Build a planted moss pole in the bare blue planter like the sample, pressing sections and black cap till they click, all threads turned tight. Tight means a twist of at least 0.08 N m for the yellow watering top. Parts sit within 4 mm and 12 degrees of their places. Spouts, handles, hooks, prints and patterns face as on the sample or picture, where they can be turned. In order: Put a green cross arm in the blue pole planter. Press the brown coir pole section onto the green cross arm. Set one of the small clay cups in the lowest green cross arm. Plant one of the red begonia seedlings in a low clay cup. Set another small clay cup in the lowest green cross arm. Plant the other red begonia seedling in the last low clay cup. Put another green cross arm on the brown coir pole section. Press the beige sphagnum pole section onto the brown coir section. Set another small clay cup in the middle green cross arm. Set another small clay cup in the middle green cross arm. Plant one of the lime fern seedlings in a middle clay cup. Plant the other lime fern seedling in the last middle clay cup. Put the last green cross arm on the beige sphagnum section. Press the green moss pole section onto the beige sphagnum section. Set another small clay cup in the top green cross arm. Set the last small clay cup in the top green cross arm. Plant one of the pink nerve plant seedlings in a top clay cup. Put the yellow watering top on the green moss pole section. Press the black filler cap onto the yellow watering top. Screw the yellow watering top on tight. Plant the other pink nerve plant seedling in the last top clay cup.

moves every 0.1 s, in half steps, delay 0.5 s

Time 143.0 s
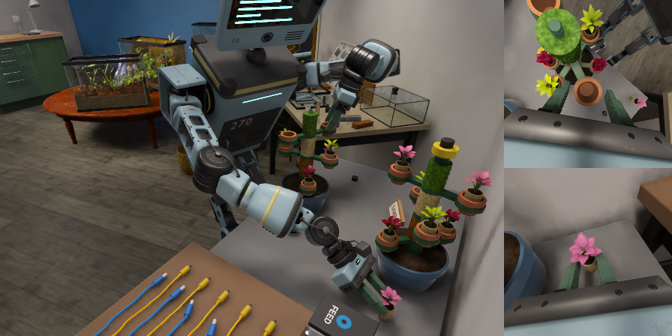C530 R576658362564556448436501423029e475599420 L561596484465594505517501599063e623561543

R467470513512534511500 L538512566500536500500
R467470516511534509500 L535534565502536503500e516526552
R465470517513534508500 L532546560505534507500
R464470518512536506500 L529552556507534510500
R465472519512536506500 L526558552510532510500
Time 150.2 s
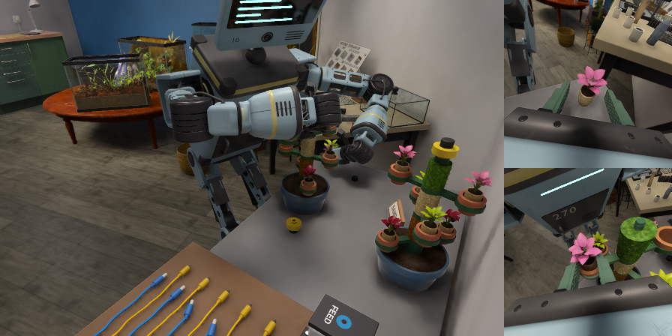C530 R527592466470554579594500535029e467563415 L582656548468547583593500536063e627590562

hold
hold
hold
hold
L500500500500500500497
hold
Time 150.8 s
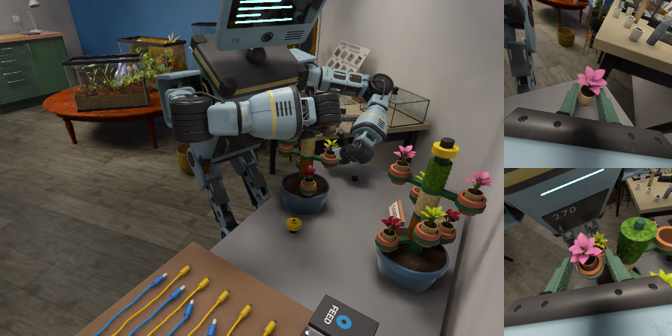C530 R527592466470554579594500535059e467563415 L582656548468547583593500536032e627590562

L500500500500500500497
hold
L500500500500500500497
hold
hold
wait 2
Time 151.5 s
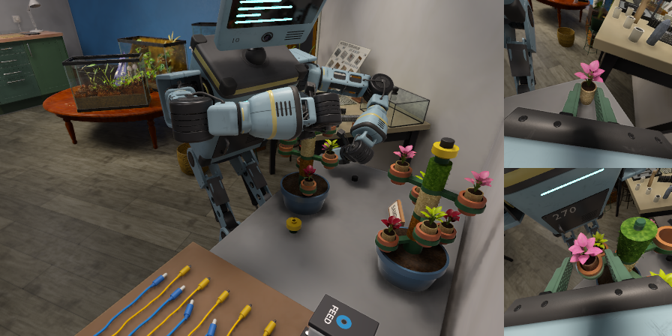C530 R527592466470554579594500535059e467563415 L582656548468547583593500536026e627590562

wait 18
R508484480 L499470496
R512472458 L498440489500498500500
R500490440496498498500 L491416477500488500500e505460511
R487522431493494497500e491502497 L485406464500480500500e505456511
R479554432488492496500e489512495 L484400455500476500500e503456508
R482576439484490494500e491522494 L483400451500476500500e501458502
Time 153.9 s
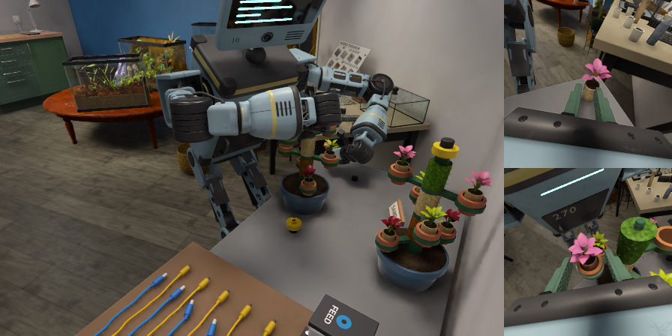C530 R527592466470554579594500535059e467563415 L582656548468547583593500536023e627590562

R492590450484488494500e502530496 L482402449503476501500e501458497
R504594456484488491509e514530500 L480404446503474501500e499460491
R517598464484488491500e525532505 L480406443501474502500e499462488
R523598470484488491500e532532507 L481406440500476500500e496462483
R527598476483488493500 L480410436500476500500e494462477
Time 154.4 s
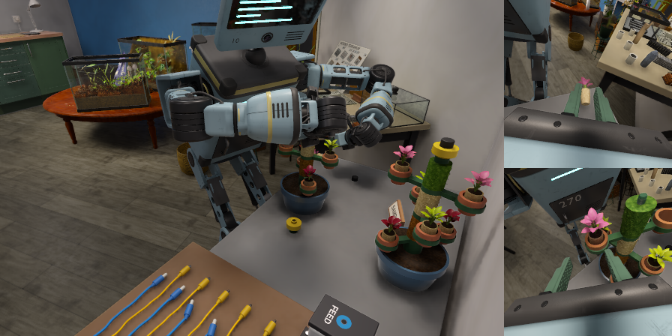C530 R526594450469559575592500538059e466563415 L579634541459547578588500547023e629580565

R528598481484488491500 L478412433501474502500e493462476
R524596486486488490500 L477416428501474502500e490462468
R518592490486490490500 L477420424500476500500e487462460
R511574495487492492500 L475426418500476500500e486466459
R507552495491494494500 L471436413500474500500e482468449
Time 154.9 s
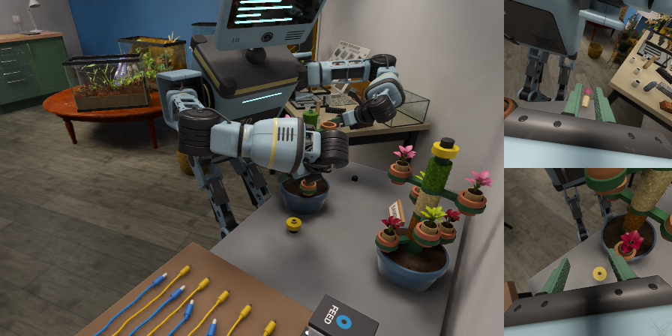C530 R527617440467570564588499547068e471572415 L575611528443547568577500564023e628569562

R503528498 L471450408500476500500e480474446
R500510500 L472466407500478500500e478482440
R500500500499500498500 L476484419500480500500e481490452
L483498441500486500500e486496466
L491504470500492500500
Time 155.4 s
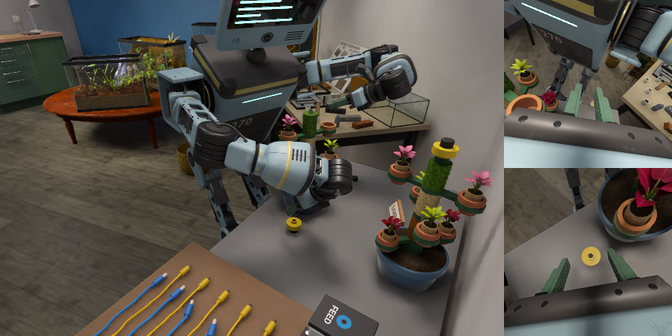C530 R533644436466580549582500557068e478581418 L568585506428547552559500581023e625558553

hold
hold
hold
L500500500
hold
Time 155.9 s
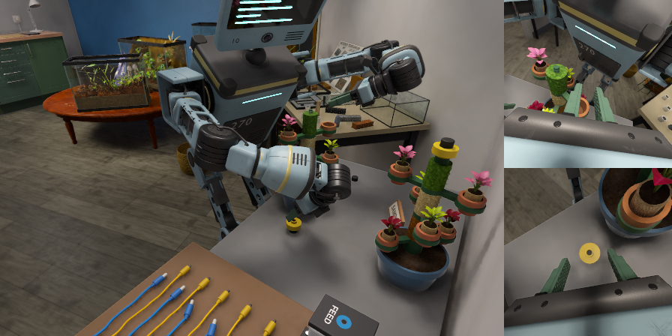C530 R533648435467582547581500558068e478582418 L562577484420547538543500590023e620554539

hold
hold
hold
hold
hold
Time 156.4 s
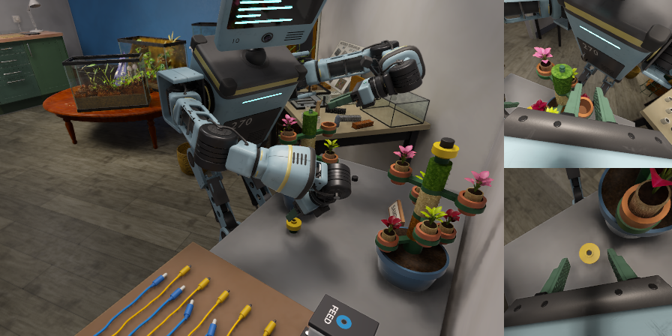C530 R533648435467582547581499558068e478582418 L561578483420547537541500591023e620554539

hold
hold
L511504519500504500500
L523512540499508498500
L534532559498518497500
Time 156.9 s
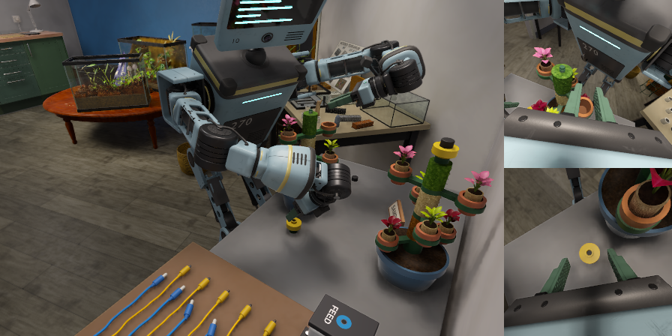C530 R533648435467582547581499558068e478582418 L561578483420547537541500591023e620554539

L539552570495528493500e516518533
L540562572494532492500e513516530
L542566571494532492540e512518528
L541568569494532492540e513526530
L539570568494532492539e513526533
L540570565493532493500e511524534
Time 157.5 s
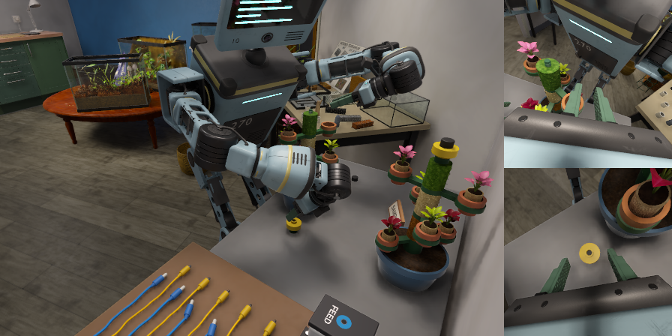C530 R533648435467582547581499558068e478582418 L564580489422548540545500589023e622556544

L539572563493532493500e510526532
L536574560492532496500e510530532
L535576558492532496500e509526528
L532578551491530494500e504516524
L528576541491528494500e502508513
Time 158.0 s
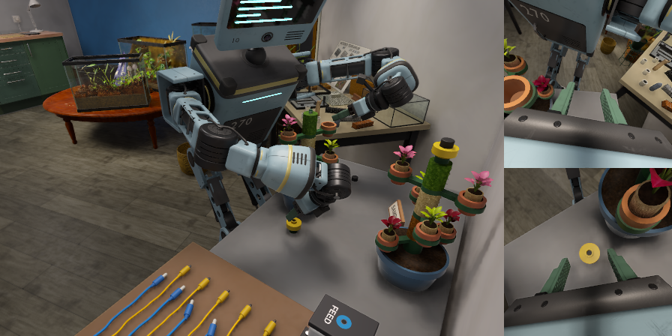C530 R534648435467582547581499558068e478582418 L576599510442556559571500570054e626562552

L519562528495524496500e502510506
L510548515496516498500e501512497
L505526504496508498500
L503508501
L500500500
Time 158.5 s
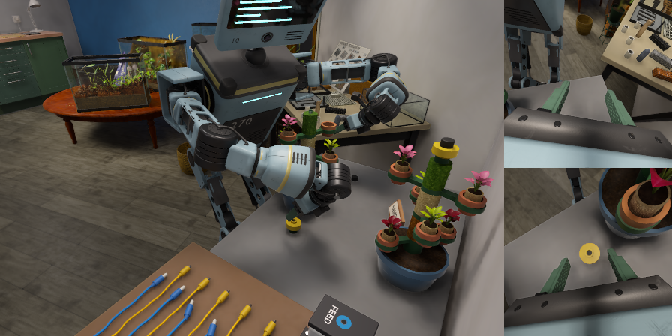C530 R534648435467582547581499558068e478582418 L586620526464564568588500547064e628569560

L500500500500500500500
L499496498
L493474500497496499500
L486450505491492497500
L477436509483486493500
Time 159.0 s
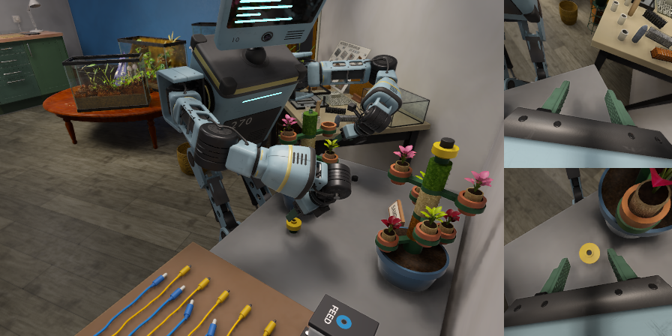C530 R533648435467582547581499558068e478582418 L589630530474567570594500535064e628571561

L470430509479480490500
L467428508478476489500e493464556
L467428508476476487500
L465430509475476485500
L466430511477476484500
